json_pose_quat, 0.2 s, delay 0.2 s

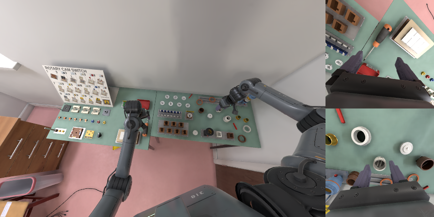R 373 -549 56, 0 0 -100, 10 99 0, 53. L 461 46 126, 0 0 -100, 0 100 0, 94. Base. Camera 215 -19 822, 37 -13 -92, -33 -94 0
{"right": {"position": [0.373, -0.549, 0.056], "rotation": [0.002, -0.051, -0.999, -0.001], "gripper": 0.053}, "left": {"position": [0.461, 0.046, 0.126], "rotation": [0.000, 0.000, 1.000, 0.000], "gripper": 0.094}, "base": [0.000, 0.000, 0.000]}

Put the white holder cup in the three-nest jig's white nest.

{"right": {"position": [0.372, -0.549, 0.050], "rotation": [0.001, -0.051, -0.999, -0.001]}}
